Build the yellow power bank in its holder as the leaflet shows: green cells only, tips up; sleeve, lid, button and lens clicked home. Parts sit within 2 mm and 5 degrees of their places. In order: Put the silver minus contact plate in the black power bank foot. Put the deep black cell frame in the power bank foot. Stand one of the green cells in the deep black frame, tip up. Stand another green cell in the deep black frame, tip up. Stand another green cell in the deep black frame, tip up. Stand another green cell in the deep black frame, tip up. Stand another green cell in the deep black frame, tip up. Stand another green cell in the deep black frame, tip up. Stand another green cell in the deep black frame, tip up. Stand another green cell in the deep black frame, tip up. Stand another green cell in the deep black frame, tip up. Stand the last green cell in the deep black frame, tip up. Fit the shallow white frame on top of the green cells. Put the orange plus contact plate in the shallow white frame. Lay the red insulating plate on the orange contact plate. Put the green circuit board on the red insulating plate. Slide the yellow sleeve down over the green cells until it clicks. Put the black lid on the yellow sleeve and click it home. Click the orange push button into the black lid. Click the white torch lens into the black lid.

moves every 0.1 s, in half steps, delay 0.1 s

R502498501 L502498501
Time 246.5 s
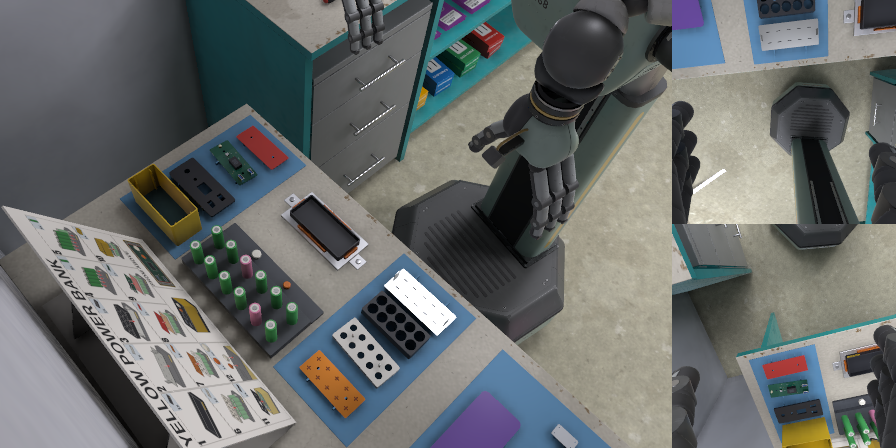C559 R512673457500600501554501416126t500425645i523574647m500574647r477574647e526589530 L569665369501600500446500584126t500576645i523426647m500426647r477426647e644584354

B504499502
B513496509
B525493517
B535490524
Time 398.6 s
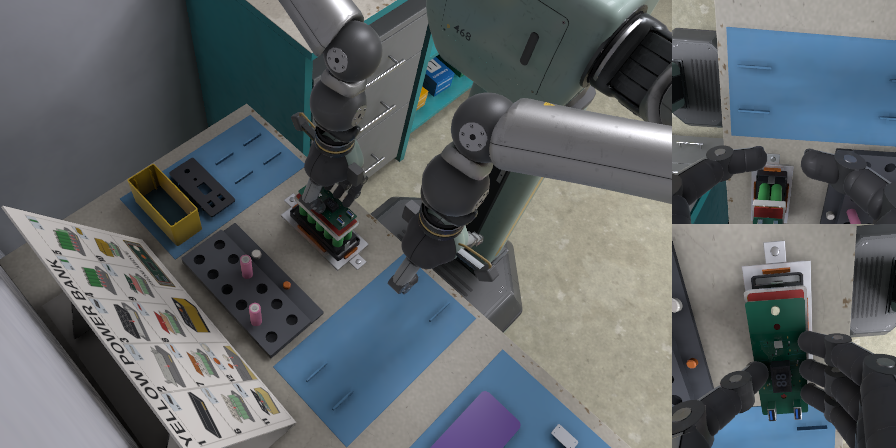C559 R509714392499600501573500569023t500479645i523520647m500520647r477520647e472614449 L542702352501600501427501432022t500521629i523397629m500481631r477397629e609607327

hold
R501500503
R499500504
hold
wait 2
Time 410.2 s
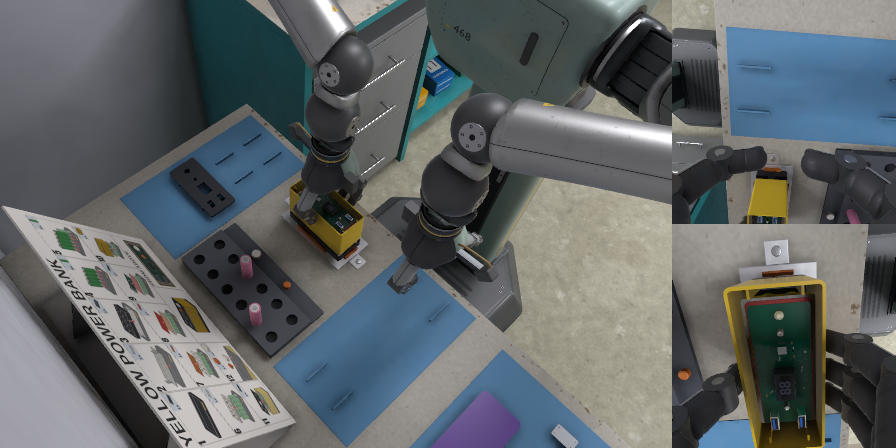C559 R508721392500600501573500569050t500465645i523533647m500533646r477533646e472615447 L542702352501600501427501432022t500521629i523397629m500481631r477397629e609607327

R502510504
R502510501
R500508500e501504496
R501510503e499504497
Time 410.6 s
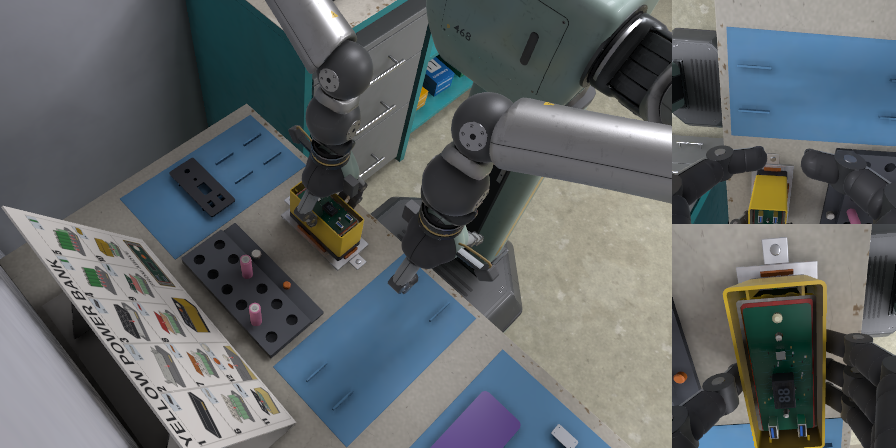C559 R508722392500600501573500569050t500466644i523533647m500533646r477533646e472617447 L543702352501600501427501432022t500521629i523397629m500481631r477397629e609607327

R501514503e501504496
R499518502e499510494
R499520502
hold
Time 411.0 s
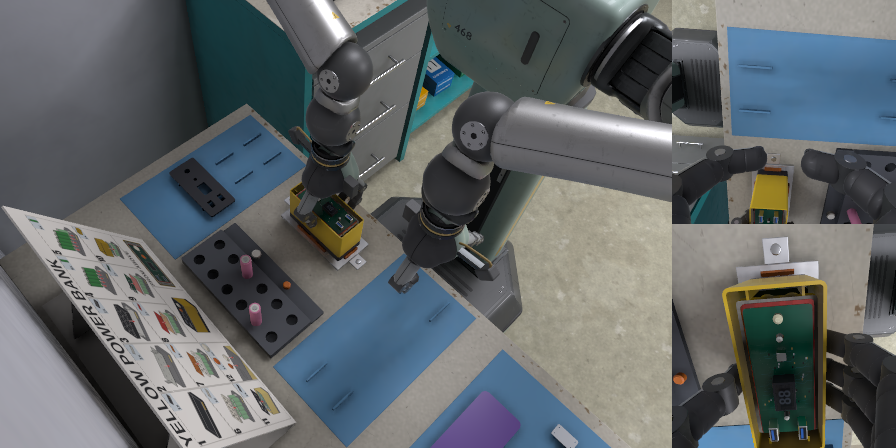C559 R508723392500600501573500569050t500466644i523533647m500533646r477533646e472616446 L543702352501600501427501432022t500521629i523397629m500481631r477397629e609607327

hold
R501508503
R501498503
R501496503
R501496503
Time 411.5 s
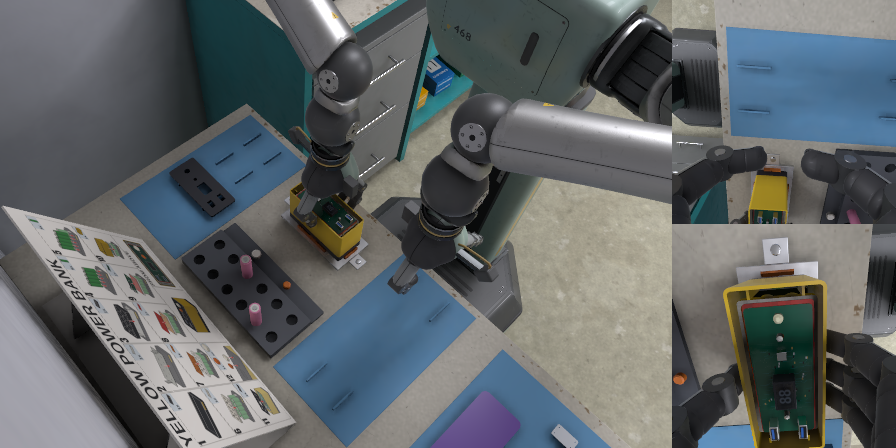C559 R508723392500600501572499569050t500466644i523533647m500533646r477533646e472616447 L542702352501600501427501432022t500521629i523397629m500481631r477397629e609607327

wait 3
Rt500521495i500488498m500489498r500489498
R501498503t500507499i500496500m500496500r500496500
Rt500499500i500501500m500501500r500501500
hold
Ri500501500m500501500r500501500
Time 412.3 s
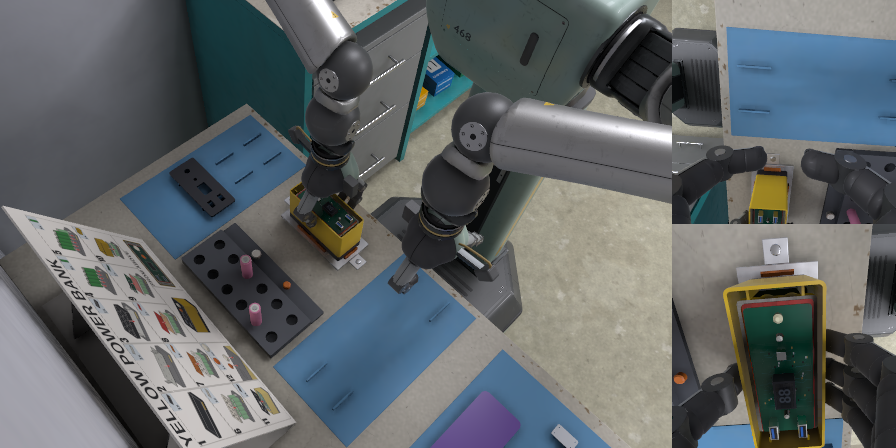C559 R508722392500600501573500569054t500463644i523535647m500535646r477535646e472616447 L543702352501600501427501432022t500521629i523397629m500481631r477397629e609607327

R501496503t500500499i500501500m500501500r500501500
R501482503t500498500i500503500m500503500r500503500
R498464503i500502500m500502500r500502500
R486454507t500495500i500505500m500505500r500505500
R467454514
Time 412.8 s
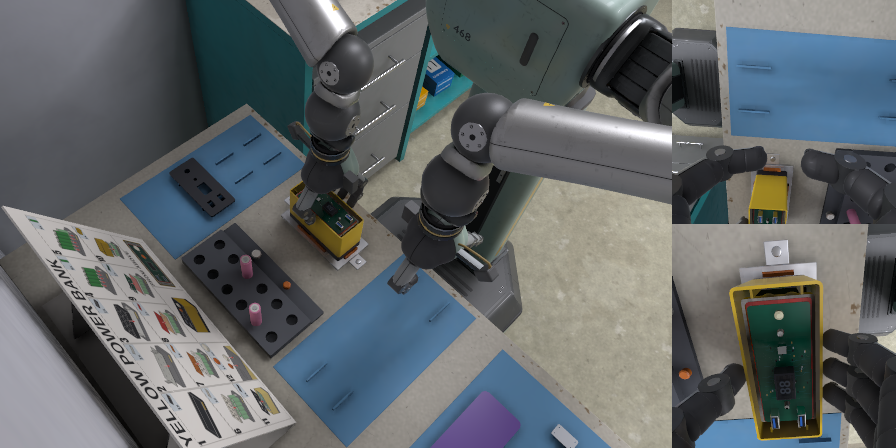C559 R507719392500600501573500569057t500462644i523537647m500537646r477537646e472614448 L542702352501600501427501432022t500521629i523397629m500481631r477397629e609607327

R439466524t500496500
R416478533e481490562
R406498537t500499501e478500559
R409516536e477514550
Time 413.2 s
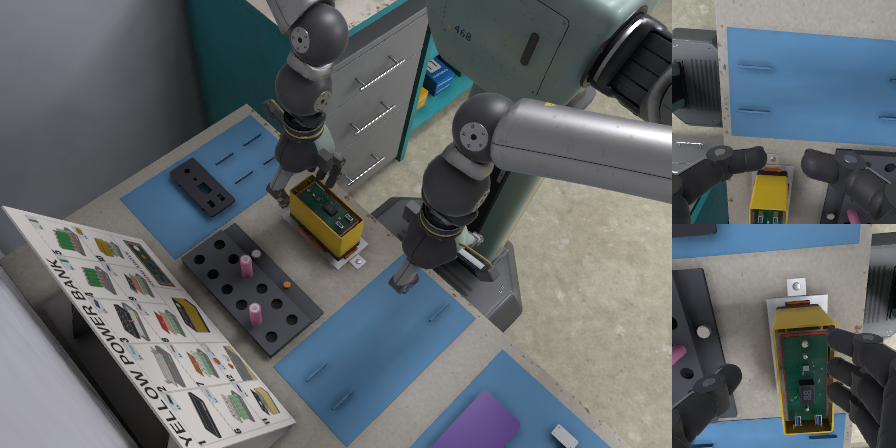C559 R492711398500600500573500569065t500458644i523540647m500540647r477541646e467610463 L542702352501600501427501432022t500521629i523397629m500481631r477397629e609607327

R410532534e478522541
R411542533
R415544530
R416544533501500503500e476548530
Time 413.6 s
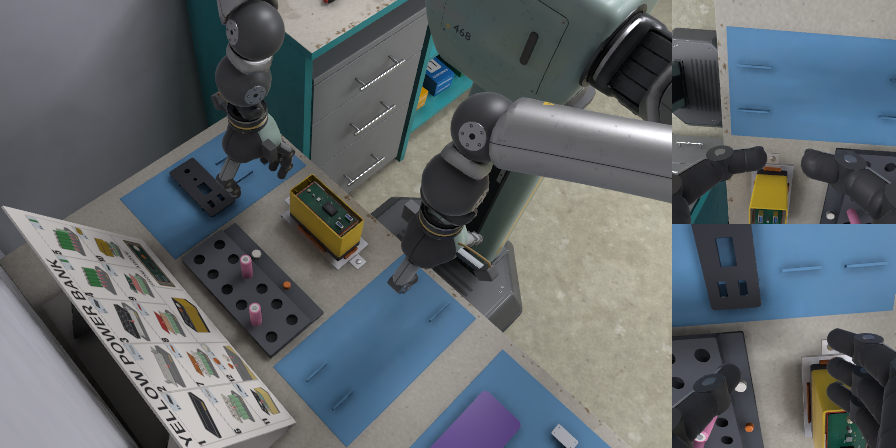C559 R475718404501600501573499569065t500458645i523541647m500541647r477541646e464614470 L542702352501600501427501432022t500521629i523397629m500481631r477397629e609607327

R420540531e479548525
R425540530
R442530522e488532514
R462520518e490532512
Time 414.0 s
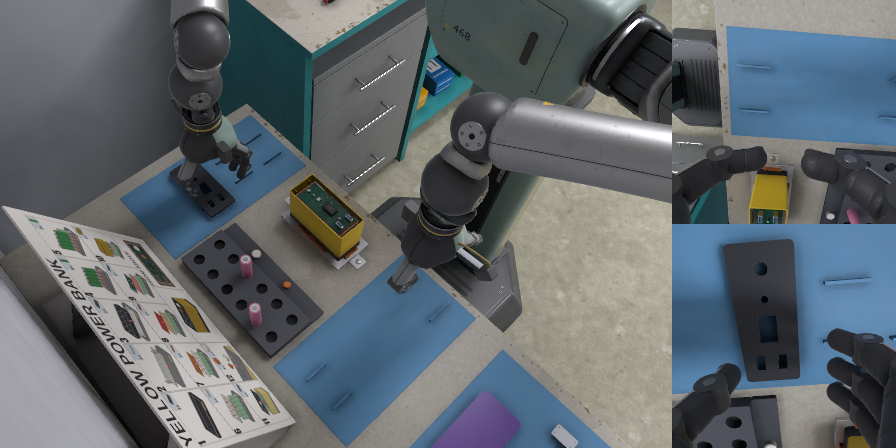C559 R457727411500600501572499569065t500458645i523541647m500541647r477541646e459623477 L542702352501600501427501432022t500521629i523397629m500481631r477397629e609607327

R482508510e494522506
R495500504
hold
R503498499
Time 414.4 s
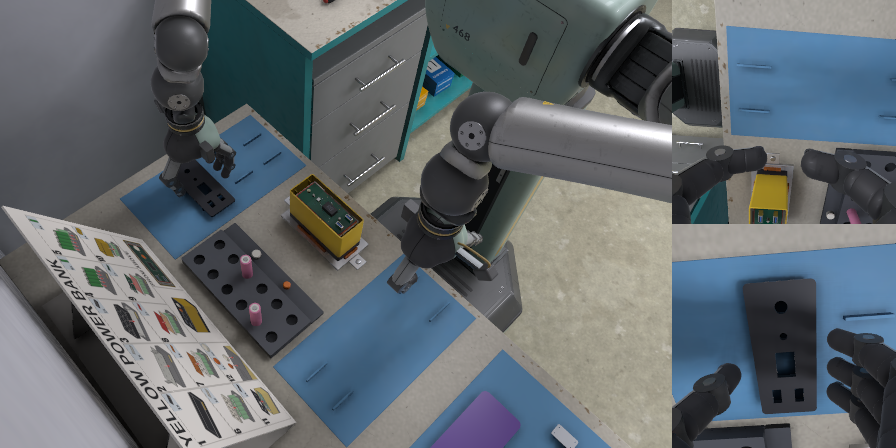C559 R451730413500600501572499569065t500458645i523541647m500541647r477541646e458628479 L542702352501600501427501432022t500521629i523397629m500481631r477397629e609607327

R503502499
R503512499
R503522502
R503528502
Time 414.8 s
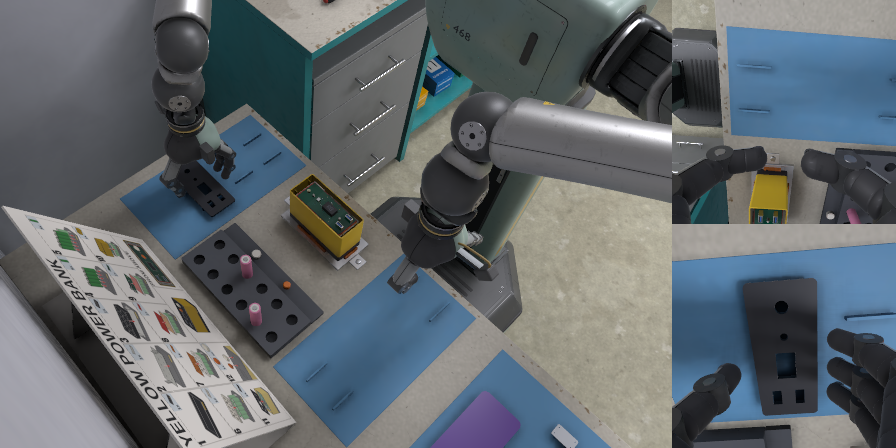C559 R451732413500600501572499569065t500458645i523541647m500541647r477541646e458629478 L542702352501600501427501432022t500521629i523397629m500481631r477397629e609607327

R503526499
R503514499
R502502501
hold
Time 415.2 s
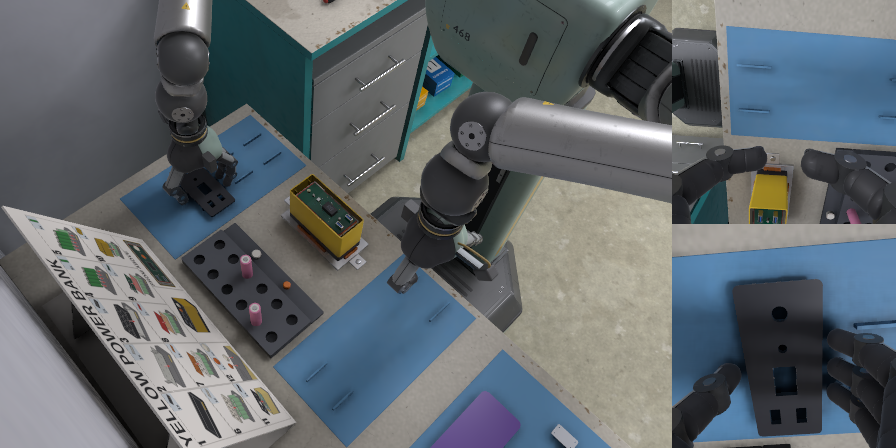C559 R451737413500600502572499569065t500458645i523541647m500541647r477541646e457631477 L542702352501600501427501432022t500521629i523397629m500481631r477397629e609607327

Rt500503500i500497500m500496500r500496500
Rt500507500i500493500m500493500r500493500
Rt500510500i500490500m500490500r500490500
Rt500512500i500489500m500489500r500489500
Rt500505500i500488500m500488500r500488500
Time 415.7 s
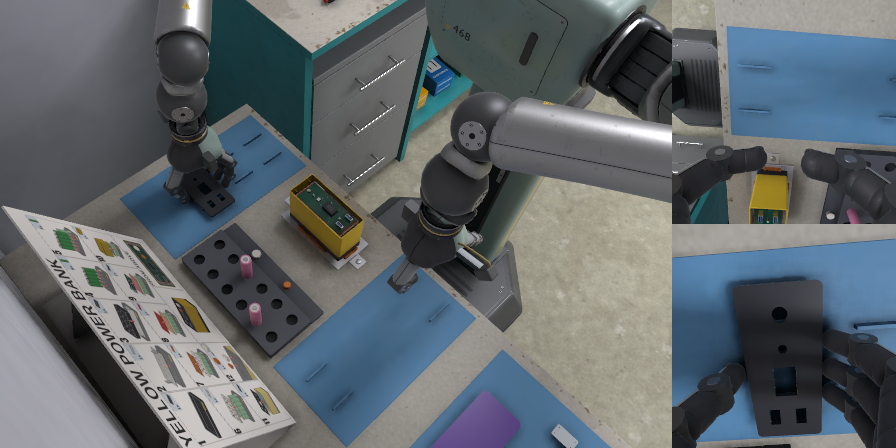C559 R451737413500600501572499569053t500463645i523534647m500534647r477534647e457631478 L542702352501600501427501432022t500521629i523397629m500481631r477397629e609607327

Rt500504499i500499499m500499500r500499500
Rt500510498i500499499m500499499r500499499
Rt500515497i500498499m500499499r500499499
R502492501i500496499m500496499r500497499
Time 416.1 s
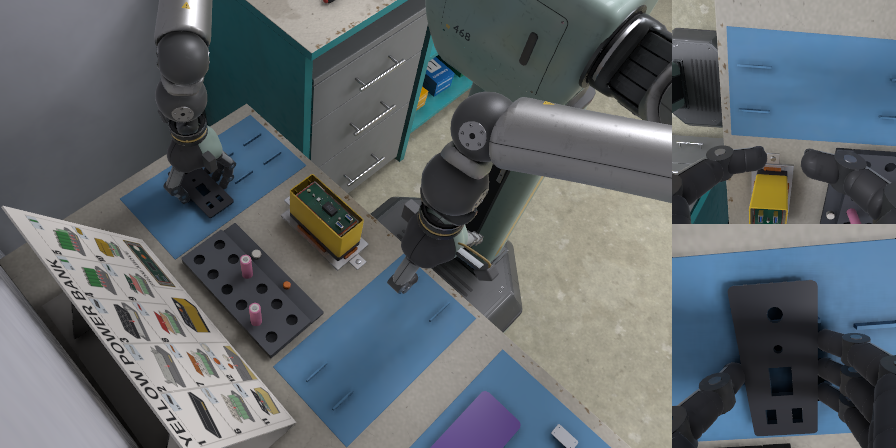C559 R451737413500600501572499569053t500462645i523533647m500533647r477533647e457631478 L542702352501600501427501432022t500521629i523397629m500481631r477397629e609607327

R504478501i500493499m500493499r500493499
R514466497
R529462493
R546456485
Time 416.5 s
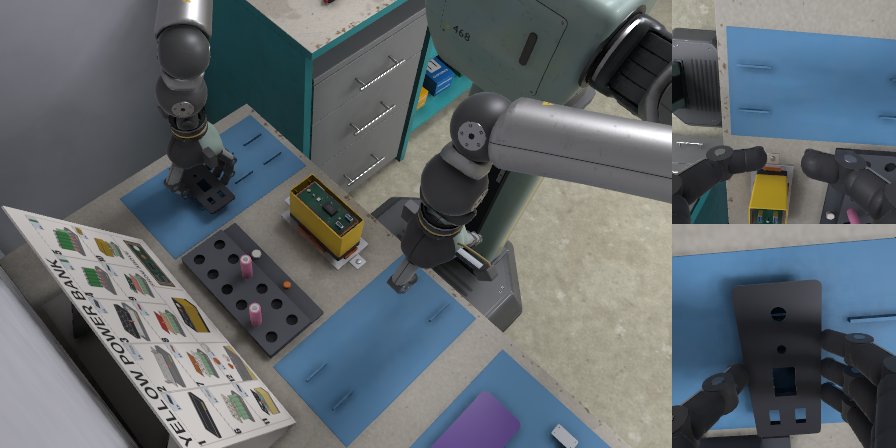C559 R453732412500600501573499569051t500465645i523534647m500534647r477534647e458628478 L542702352501600501427501432022t500521629i523397629m500481631r477397629e609607327

R564446475
R576440471e513464473
R580436473e516460468
R584442471e518466462
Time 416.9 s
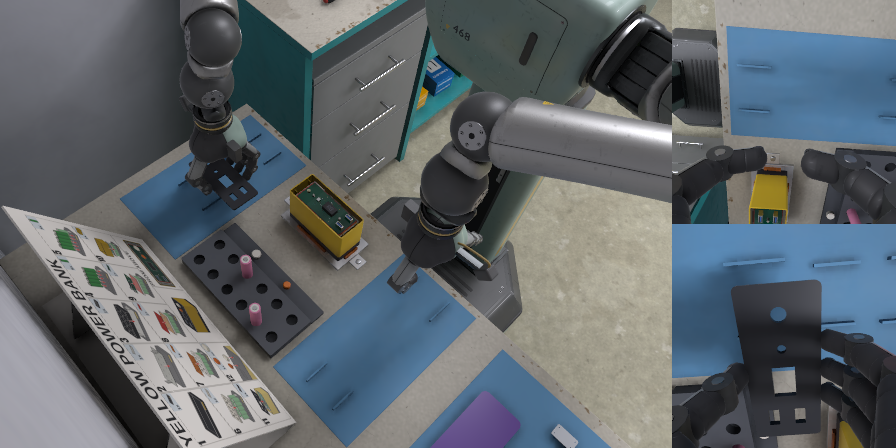C559 R465722408499600501572500569051t500465645i523534647m500534647r477534647e460623475 L542702352501600501427501432022t500521629i523397629m500481631r477397629e609607327

R589454470e520470456
R593472468e529462445
R597492466e530470436
R596506467e526492431
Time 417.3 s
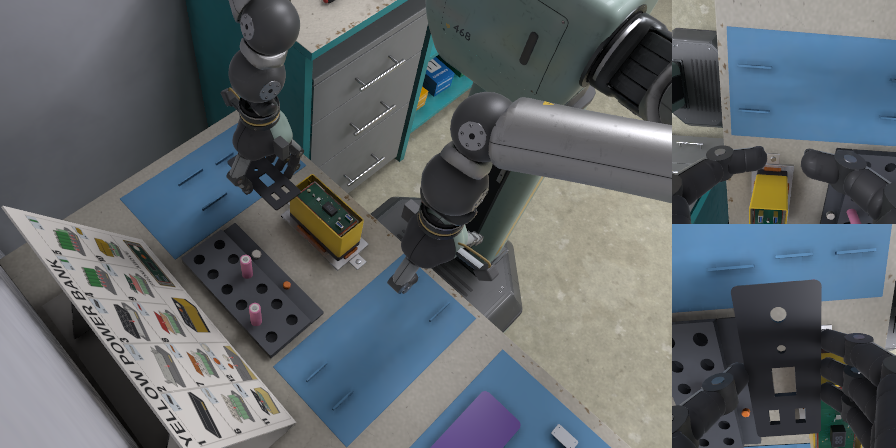C559 R484712401499600501573500569051t500465645i523534647m500534647r477534647e465615466 L542702352501600501427501432022t500521629i523397629m500481631r477397629e609607327

R593512468e523504432
R580512473
R558510481
R535506490
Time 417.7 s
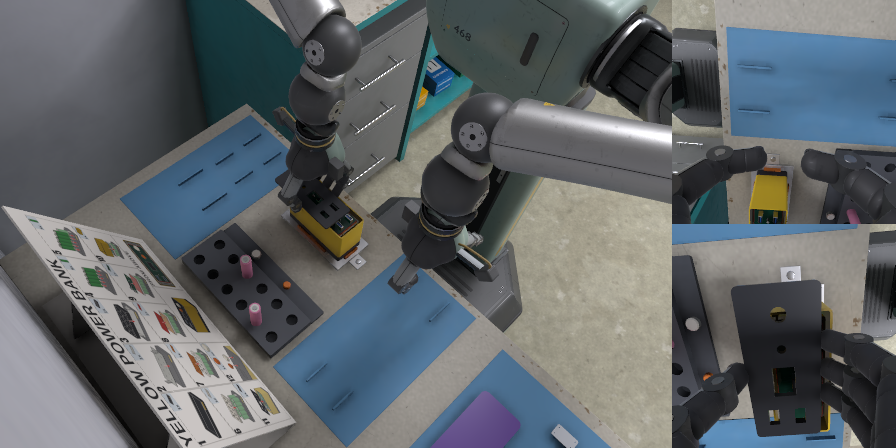C559 R503714394499600501573500569051t500465645i523534647m500534647r477534647e470614452 L543702352501600501427501432022t500521629i523397629m500481631r477397629e609607327

hold
R503498502
hold
hold
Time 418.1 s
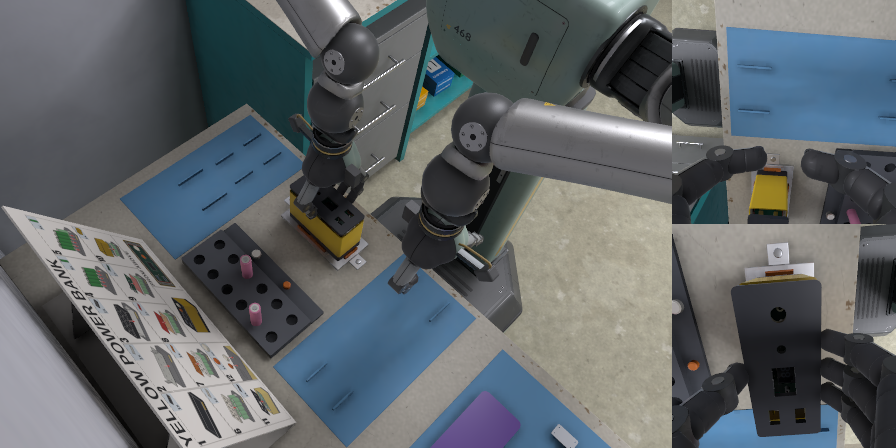C559 R508715392499600501573500569051t500465645i523534647m500534647r477534647e472614449 L542702352501600501427501432022t500521629i523397629m500481631r477397629e609607327

R501502503501500498500
R501508503
R501508503501498498500
R501506503
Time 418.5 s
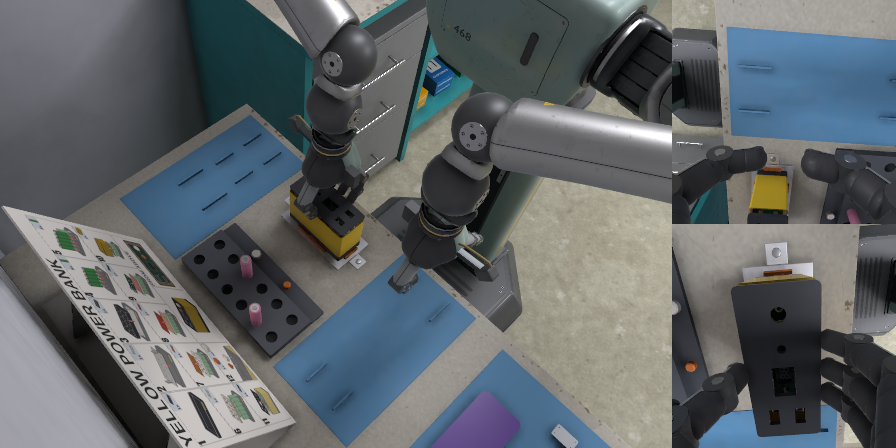C559 R508716392500600502573499569051t500465645i523534647m500534647r477534647e472615448 L543702352501600501427501432022t500521629i523397629m500481631r477397629e609607327

R501506503
R501506503
hold
hold
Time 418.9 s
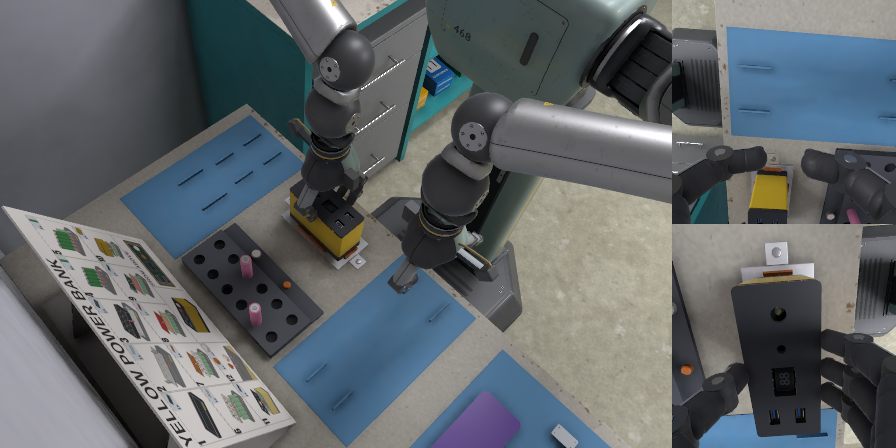C559 R508718392500600502572498570051t500465645i523534647m500534647r477534647e471616448 L542702352501600501427501432022t500521629i523397629m500481631r477397629e609607327

hold
R501500503t500506499i500496499m500496499r500496499
R501502503t500501500i500500501m500499500r500499500
Rt500499500i500501500m500501500r500501500
Ri500501500m500501500r500501500
Rt500499500i500501500m500501500r500501500
R502498501t500499500i500502500m500502500r500502500
R502490501t500497500i500503500m500503500r500503500
R502482501499500502500t500497500m500503500r500503500
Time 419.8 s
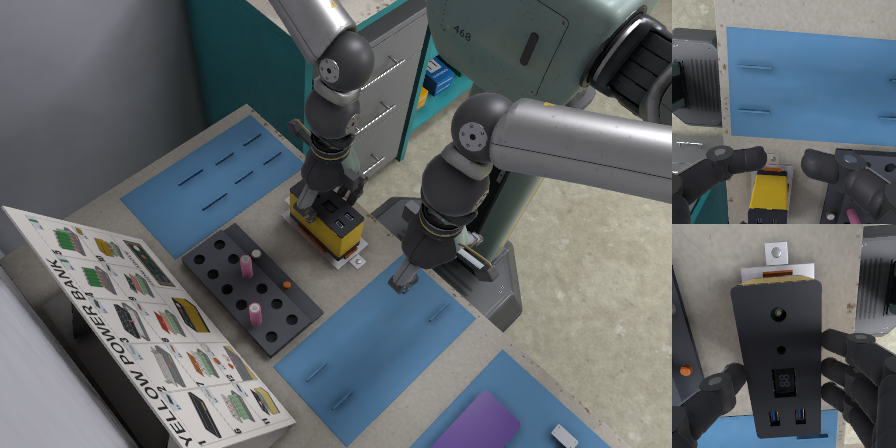C559 R508718392500600502572498569055t500463645i523536647m500535647r477535647e471616448 L542702352501600501427501432022t500521629i523397629m500481631r477397629e609607327

R501478503498502503500
R501480503t500499500r500501500
R502486501
Ri500500499
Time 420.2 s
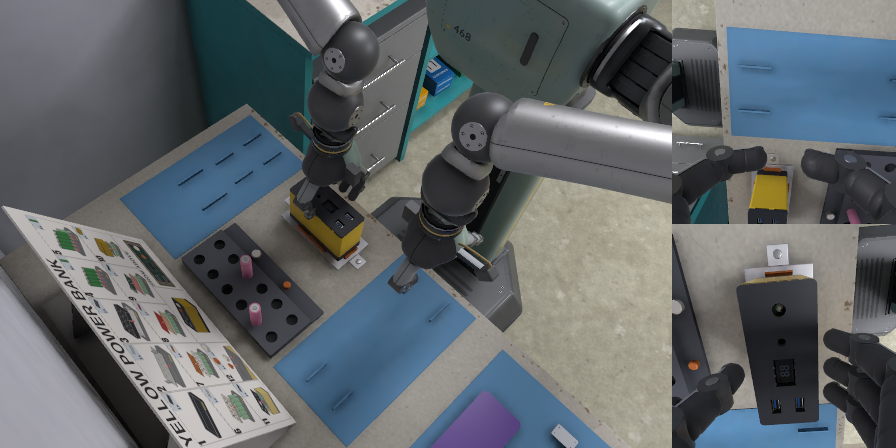C559 R508714392499600501573500569060t500460645i523538647m500538647r477538647e472614449 L543702352501600501427501432022t500521629i523397629m500481631r477397629e609607327

hold
Rt500502500i500498500m500498500r500498500
Rt500505500i500495500m500495500r500495500
Rt500509500i500491500m500491500r500491500
Rt500511500i500489500m500489500r500489500
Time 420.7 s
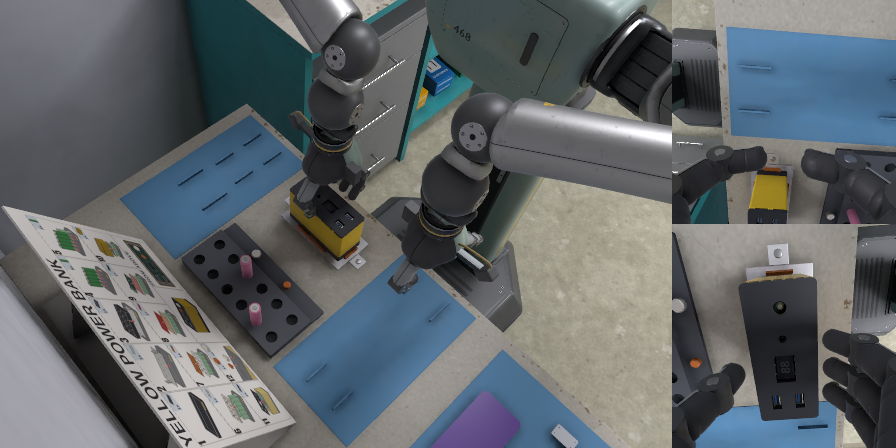C559 R508714392499600501573500569055t500463645i523535647m500535647r477535647e472614449 L542702352501600501427501432022t500521629i523397629m500481631r477397629e609607327

Ri500493500m500493500r500493500
Rt500504499i500498499m500498499r500498499
Rt500501500i500499500m500498500r500499500
Rt500504500i500496500m500496500r500496500
